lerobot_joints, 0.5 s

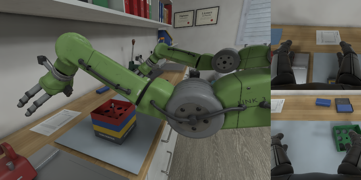R joints -6 -4 69 38 32 -71 92, 707 -83 132, 65 26 -71, 37 -93 0, 126, tips 18 -91 135, 18 91 135, -18 91 135, -18 -91 135. L joints 20 -10 68 61 156 82 -114, 654 408 210, 72 26 -64, 34 -94 0, 126, tips 18 74 147, 18 -74 147, -18 -74 147, -18 74 147. Torso joints 752. Base. Camera 123 484 389, 66 -65 -37, -72 -69 -7
{"right_j1.pos": -6.0, "right_j2.pos": -3.6, "right_j3.pos": 69.1, "right_j4.pos": 38.4, "right_j5.pos": 32.3, "right_j6.pos": -71.4, "right_j7.pos": 92.4, "right_grip.pos": 100, "right_thumb_x.pos": 18.2, "right_thumb_y.pos": -91.2, "right_thumb_z.pos": 135.2, "right_index_x.pos": 18.4, "right_index_y.pos": 91.5, "right_index_z.pos": 135.2, "right_middle_x.pos": -18.4, "right_middle_y.pos": 91.3, "right_middle_z.pos": 135.0, "right_ring_x.pos": -18.4, "right_ring_y.pos": -91.2, "right_ring_z.pos": 135.4, "left_j1.pos": 20.2, "left_j2.pos": -10.0, "left_j3.pos": 68.3, "left_j4.pos": 61.1, "left_j5.pos": 156.5, "left_j6.pos": 82.1, "left_j7.pos": -113.8, "left_grip.pos": 100, "left_thumb_x.pos": 18.4, "left_thumb_y.pos": 74.0, "left_thumb_z.pos": 146.6, "left_index_x.pos": 18.4, "left_index_y.pos": -74.1, "left_index_z.pos": 146.5, "left_middle_x.pos": -18.4, "left_middle_y.pos": -74.1, "left_middle_z.pos": 146.5, "left_ring_x.pos": -18.4, "left_ring_y.pos": 74.1, "left_ring_z.pos": 146.5, "t1.pos": 751.9, "forward.pos": 0.0, "left.pos": 0.0, "turn_left.pos": 0.0}

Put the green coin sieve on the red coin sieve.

{"right_j1.pos": 7.2, "right_j2.pos": 15.4, "right_j3.pos": 52.3, "right_j4.pos": 28.0, "right_j5.pos": 44.3, "right_j6.pos": -66.1, "right_j7.pos": 70.5, "right_grip.pos": 100, "right_thumb_x.pos": 18.2, "right_thumb_y.pos": -91.9, "right_thumb_z.pos": 135.2, "right_index_x.pos": 18.4, "right_index_y.pos": 91.3, "right_index_z.pos": 135.4, "right_middle_x.pos": -18.4, "right_middle_y.pos": 90.9, "right_middle_z.pos": 135.4, "right_ring_x.pos": -18.4, "right_ring_y.pos": -90.9, "right_ring_z.pos": 135.5, "left_j1.pos": 20.2, "left_j2.pos": -10.1, "left_j3.pos": 68.3, "left_j4.pos": 61.2, "left_j5.pos": 156.4, "left_j6.pos": 82.1, "left_j7.pos": -113.8, "left_grip.pos": 100, "left_thumb_x.pos": 18.4, "left_thumb_y.pos": 74.0, "left_thumb_z.pos": 146.6, "left_index_x.pos": 18.4, "left_index_y.pos": -74.1, "left_index_z.pos": 146.5, "left_middle_x.pos": -18.4, "left_middle_y.pos": -74.1, "left_middle_z.pos": 146.5, "left_ring_x.pos": -18.4, "left_ring_y.pos": 74.1, "left_ring_z.pos": 146.5, "t1.pos": 751.9, "forward.pos": 0.1, "left.pos": -0.2, "turn_left.pos": 0.0}
